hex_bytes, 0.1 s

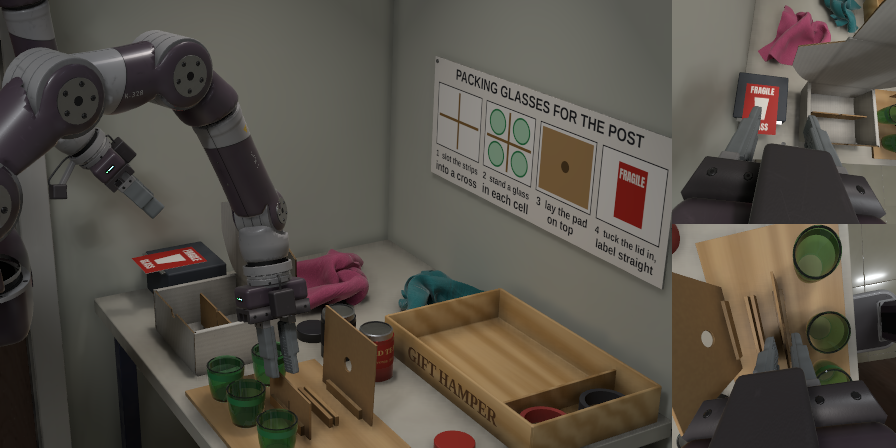R -72 758 1393, 14 95 -27, -88 -1 -48, 20. L -311 632 1732, 60 75 26, 41 -1 -91, 57. Base. Camera 838, 0 36 93, 100 -1 0

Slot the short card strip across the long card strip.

7F07FB836800800800C9080080080080080080064C800800800
